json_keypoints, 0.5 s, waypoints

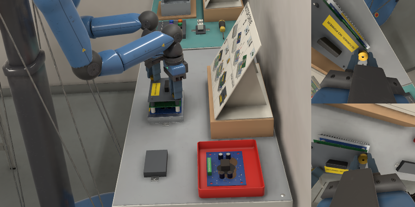R 399 36 108, 0 0 -100, 43 -90 0, 27. L 303 182 108, 0 0 -100, -68 73 0, 29. Base. Camera 568 -1592 987, -13 86 -49, 99 10 -9
{"right": {"points": [399.3, 36.7, 228.0, 389.2, 57.6, 107.9, 409.3, 15.2, 108.0]}, "left": {"points": [303.1, 182.6, 228.1, 286.4, 200.2, 108.0, 319.7, 164.5, 108.1]}, "base": [0.0, 0.0, 0.000]}

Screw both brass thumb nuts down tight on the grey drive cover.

{"right": {"points": [400.6, 37.2, 228.9, 395.8, 67.6, 108.8, 405.0, 6.3, 109.0]}, "left": {"points": [304.1, 183.5, 227.8, 289.6, 211.8, 107.7, 318.1, 154.6, 107.8]}, "base": [0.1, 0.0, 0.000]}
